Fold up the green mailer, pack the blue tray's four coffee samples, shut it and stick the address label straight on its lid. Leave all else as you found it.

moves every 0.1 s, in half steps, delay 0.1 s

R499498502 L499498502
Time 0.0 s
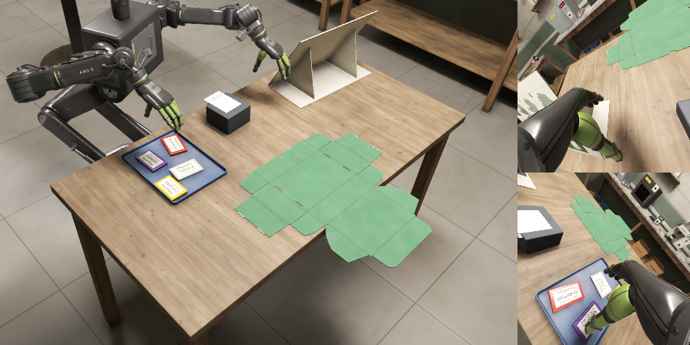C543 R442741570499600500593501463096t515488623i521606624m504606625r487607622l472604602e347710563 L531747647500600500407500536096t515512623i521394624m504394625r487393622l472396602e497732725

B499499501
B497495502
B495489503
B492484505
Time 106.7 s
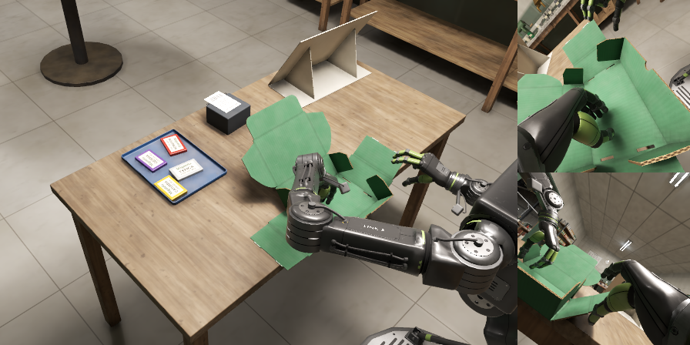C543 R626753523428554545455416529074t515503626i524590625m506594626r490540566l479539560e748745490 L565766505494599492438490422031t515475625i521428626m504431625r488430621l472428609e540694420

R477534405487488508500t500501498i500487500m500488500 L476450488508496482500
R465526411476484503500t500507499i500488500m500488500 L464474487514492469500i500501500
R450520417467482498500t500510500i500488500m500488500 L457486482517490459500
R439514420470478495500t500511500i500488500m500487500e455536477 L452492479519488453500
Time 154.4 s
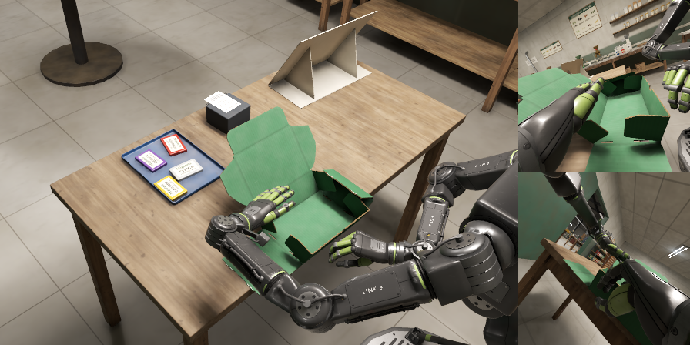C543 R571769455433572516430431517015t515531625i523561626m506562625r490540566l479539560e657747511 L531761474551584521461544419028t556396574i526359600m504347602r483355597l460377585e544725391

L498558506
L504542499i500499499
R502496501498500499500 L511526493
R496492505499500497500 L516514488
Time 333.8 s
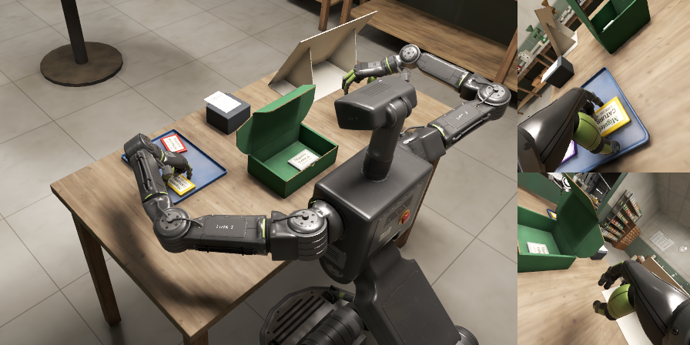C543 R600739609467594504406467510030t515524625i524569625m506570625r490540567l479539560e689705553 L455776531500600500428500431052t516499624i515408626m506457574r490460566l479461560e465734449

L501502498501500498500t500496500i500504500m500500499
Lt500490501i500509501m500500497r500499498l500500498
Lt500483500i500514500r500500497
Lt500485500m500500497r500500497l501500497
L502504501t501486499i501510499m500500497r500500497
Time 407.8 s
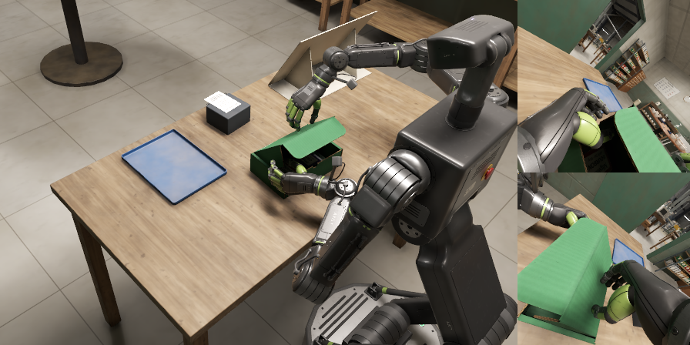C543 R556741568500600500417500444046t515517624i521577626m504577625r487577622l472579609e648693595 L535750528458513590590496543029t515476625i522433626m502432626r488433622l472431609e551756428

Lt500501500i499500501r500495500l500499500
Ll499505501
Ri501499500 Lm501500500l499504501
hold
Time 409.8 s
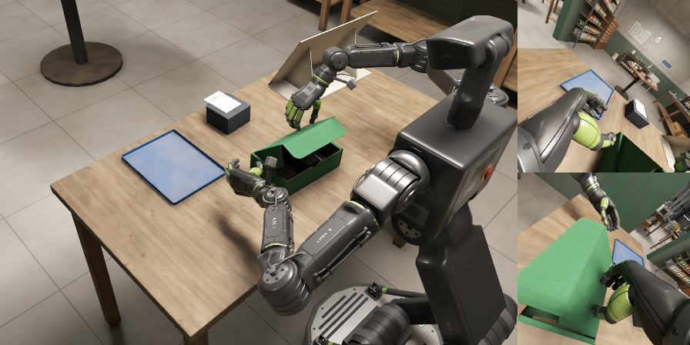C543 R556741568500600499417500444045t515517624i521576625m504577625r487577622l472579609e648694595 L507741518519530593598489484045t515484625i521423626m504423625r487423622l472421609e528714396

L541420509528540536500e536550484
L554430502536532545500e562600488
L552442495539526550500
L550450495535522555500
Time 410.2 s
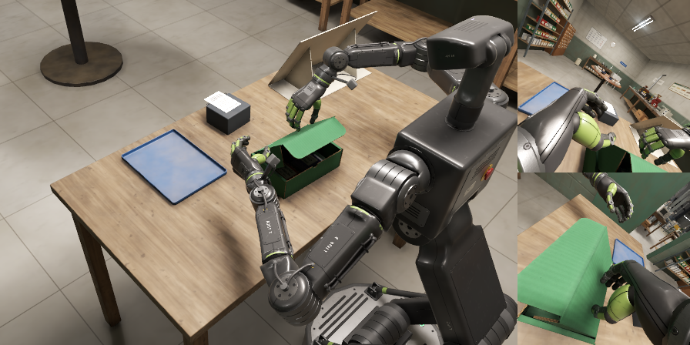C543 R556741568500600500417500444046t515517624i521577625m504577625r487577622l472579609e648693596 L514727520537520591590515460045t515484625i521423626m504423625r487423622l472421609e533719393

L555460505527522555500
L565468518521522555500
L576480532514520548500
L587494544508518540500
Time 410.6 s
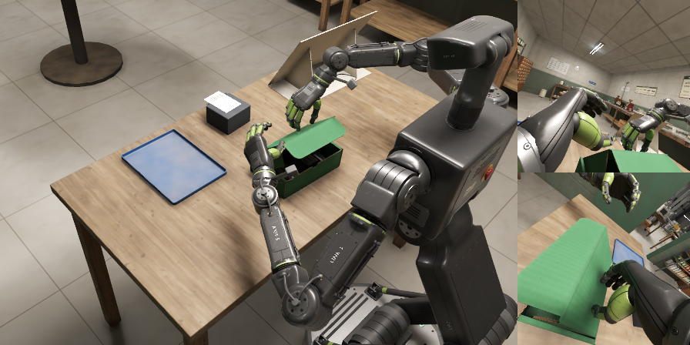C543 R556741568500600500417500444046t515517624i521577625m504577625r487577622l472579609e648693596 L529718522546520587564560452045t515484625i521423626m504423625r487423622l472421609e541734397

L591500552505520537500e474516550
L594502555501522542500e453498556
L587502550497522543500e436472557
Ri501500500 L571502541494520540500e428450551
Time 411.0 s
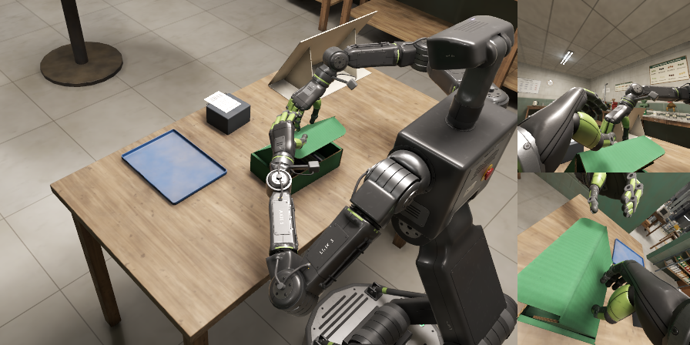C543 R556741568500600500417500444046t515517624i521577625m504577625r487577622l472579609e648693596 L549719533551533579534577446045t515484625i521423626m504423625r487423622l472421609e535737407

L560500536492518537500e427436553
L553500531493516536500
Ri500499500 L548500528494514532500
L542500526494512527500
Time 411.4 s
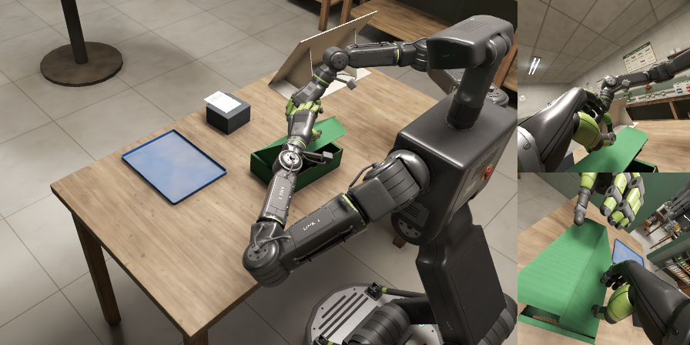C543 R556741568500600500417500444046t515517624i521577625m504577625r487577622l472579609e648692596 L561720541550550570504580440045t515484625i521423626m504423625r487423622l472421609e520724419

L541500523494512527500
L541502523494510525500
L544510528497506516500
L544514533498502508500
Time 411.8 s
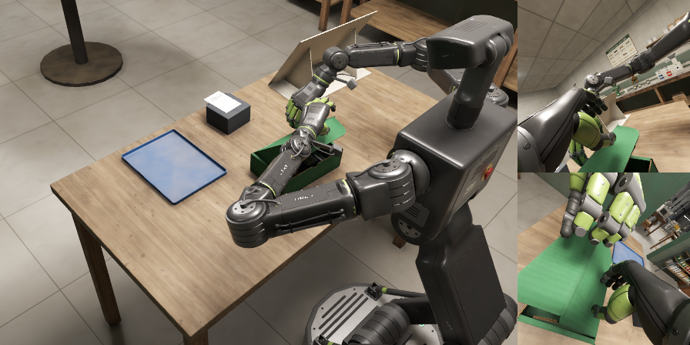C543 R556741568500600500417500444046t515517624i521577625m504577625r487577622l472579609e648692596 L569721546545561565486577437045t515484625i521423626m504423625r487423622l472421609e510706432

Ri500499500 L531510522
hold
hold
hold
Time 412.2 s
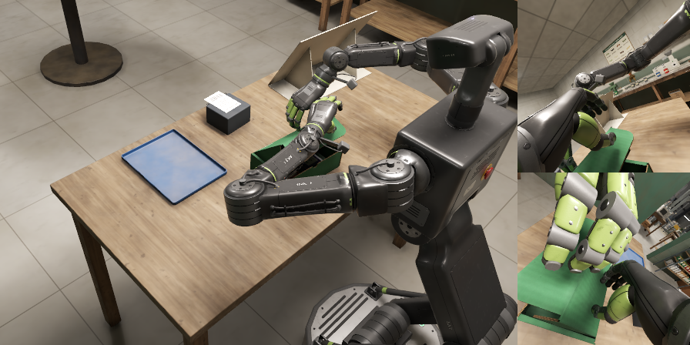C543 R556741568500600499417500444046t515517624i521577625m504577625r487577622l472579609e648692596 L575724550544563564483575437045t515484625i521423626m504423625r487423622l472421609e508701442

Ri500499500
hold
Ri501499500
L503498499
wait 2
R513498506502502501500 L502510501500502500500
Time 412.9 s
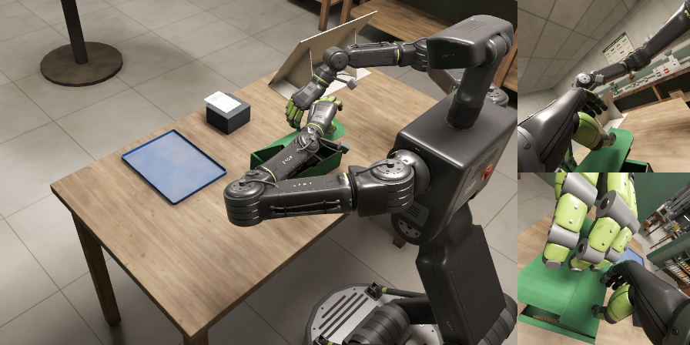C543 R556741568500600500417500444046t515517624i521577625m504577625r487577622l472579609e648692596 L575724550544563564483575437045t515484625i521423626m504423625r487423622l472421609e508701442

R522498511502506501500 L502522501
R518498510i500499500 L501528503500502500500
L501526503
R505502497 L499528504
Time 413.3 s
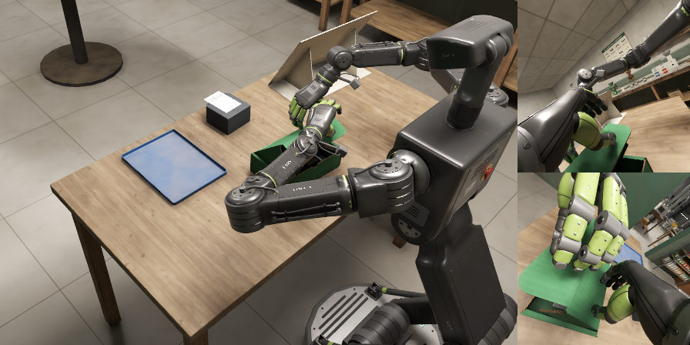C543 R559741570499600500416500446045t515517624i521576625m504577625r487577622l472579609e651692596 L575728551545563563482575437045t515484625i521423626m504423625r487423622l472421609e509707441

R506506494 L497530503
R506506494 L496530505
R506504495 L495528509
R506504495 L493528510
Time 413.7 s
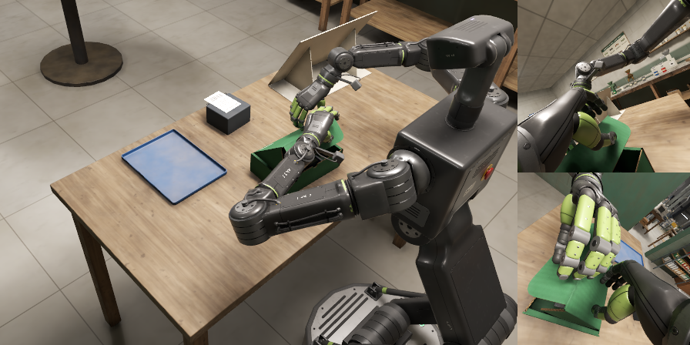C543 R559742569500600500416500446045t515517624i521576625m504577625r487577622l472579609e652693596 L574734551545563563482575437045t517483625i521423626m504423625r487423622l472421609e512715440

R504506493i500501500 L493526510
R504506493 L494522513t497501499
R504504495 L494516513t496501499
R503502497 L496508507t495500499
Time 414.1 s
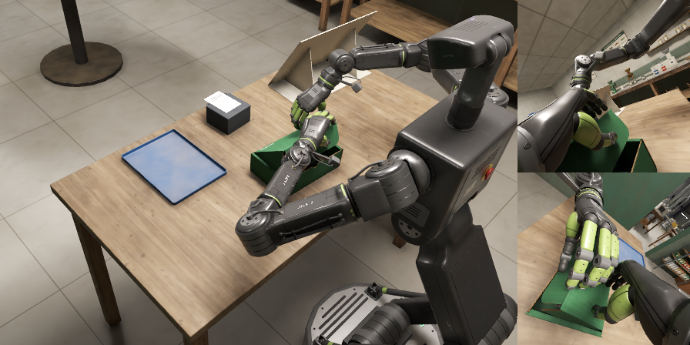C543 R560743568500600500416500446045t515516624i521576625m504577625r487577622l472579609e652693596 L573740553545564563482575437045t518483625i521423626m504423625r487423622l472421609e516724439

L499502504502500501500
Lt494500500
Rt501500500
L500500500
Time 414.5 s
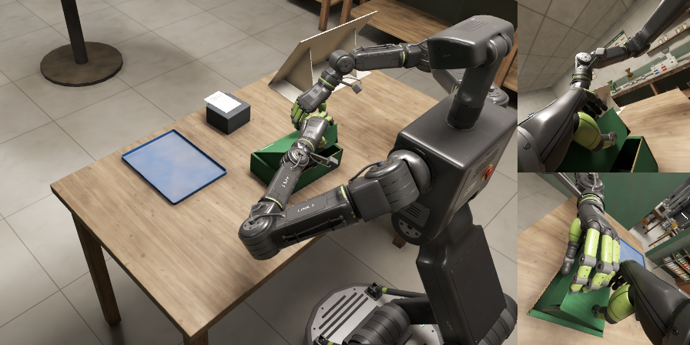C543 R560744568500600500416500446045t514517624i521576625m504577625r487577622l472579609e652693596 L572741555545563563482575437045t517484624i521423626m504423625r487423622l472421609e518727439

R504506495t502500500 L503510497t494500500
R507512492 L506524494
R507516492 L507530492
R507516492 L507530492
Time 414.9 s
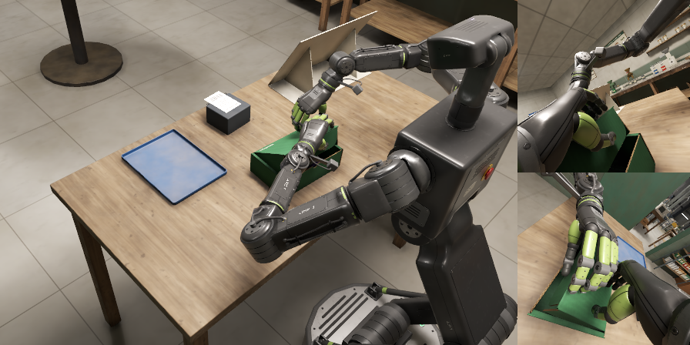C543 R561745567500600500416500446045t515517624i521576625m504577625r487577622l472579609e653694596 L572744554545563563482575437045t516483624i521423626m504423625r487423622l472421609e519730438

R507516492 L507530492t495501500
R507518492t502501501i501501501 L509530492499500502500
R506514494 L508520494494496505500
R506510495 L506504495492490506500
